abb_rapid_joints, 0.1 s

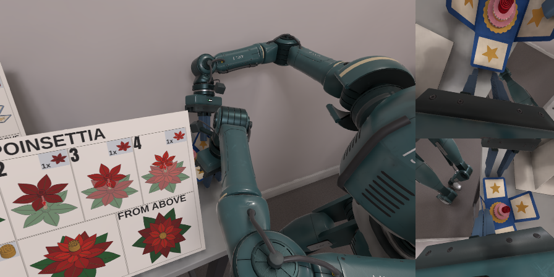R joints 79 69 -84 99 -57 74 -110, 426 -245 49, -10 63 -77, 74 56 36, 0. L joints 86 0 -91 89 -98 84 37, 399 -109 22, 7 -9 -99, -79 -61 0, 30. Torso joints 330. Base. Camera 456 326 539, -5 -75 -65, -100 -1 10
T_ROB_R: MoveAbsJ [78.6,68.7,-83.7,99.4,-56.9,73.6,-109.9], vmax, fine, tool0;
T_ROB_R: g_MoveTo 0.1;
T_ROB_L: MoveAbsJ [86.2,0.3,-90.7,89.3,-97.9,83.9,36.8], vmax, fine, tool0;
T_ROB_L: g_MoveTo 29.7;
Set_torso [329.7];
Set_base [0.0,0.0,0.0];

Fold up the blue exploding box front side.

T_ROB_R: MoveAbsJ [78.6,68.6,-83.8,99.4,-57.0,73.6,-109.8], vmax, fine, tool0;
T_ROB_R: g_MoveTo 1.3;
T_ROB_L: MoveAbsJ [85.7,-0.4,-91.1,88.2,-98.5,83.3,36.4], vmax, fine, tool0;
Set_base [-0.1,0.2,0.0];
